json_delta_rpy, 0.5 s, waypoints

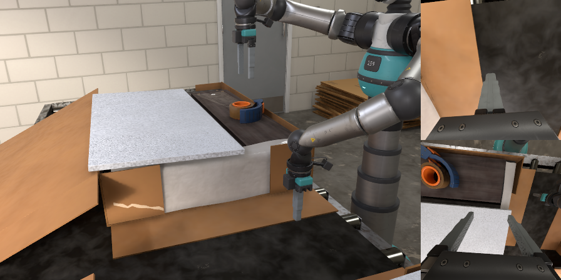R 430 -170 423, 0 0 -100, 0 100 0, 80. L 398 144 58, 0 0 -100, 0 100 0, 0. Camera 866 943 647, -25 -90 -36, -96 28 -4

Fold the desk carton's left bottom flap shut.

{"right": {"position": {"x": 0.0, "y": 0.0, "z": -0.1}}, "left": {"position": {"x": -0.2, "y": -4.7, "z": -12.9}, "rotation": {"roll": 0.0, "pitch": -0.1, "yaw": 0.0}}}
